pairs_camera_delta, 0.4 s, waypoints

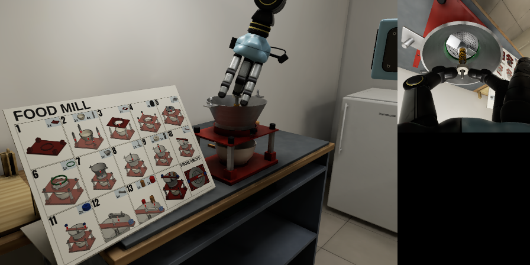R 113 -113 887, -29 91 31, -22 25 -94, 20, tips 0 -25 158, 30 119 162, 0 18 160, -30 121 160. Base. Camera 393, 0 -96 -29

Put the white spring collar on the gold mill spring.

position x=-1 y=+10 z=+3 grip=-15 thumb thumb_x=+0 thumb_y=+2 thumb_z=-1 index index_x=+0 index_y=+0 index_z=+0 middle middle_x=+0 middle_y=-4 middle_z=-2 ring ring_x=+0 ring_y=+0 ring_z=+0 | base forward=+0 left=+0 turn_left=+0.0
